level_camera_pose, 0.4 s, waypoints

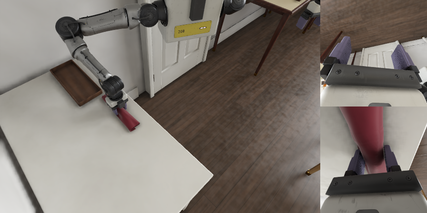R -214 836 615, 0 100 0, 75 0 66, 45. L 742 546 928, 0 100 0, -96 0 -27, 94. Base. Camera 860, 0 80 60, 100 0 0
R447709404500600500575500566045 L685637482500600500404500473094 B500500500

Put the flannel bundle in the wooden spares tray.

R447711404500600500575500566045
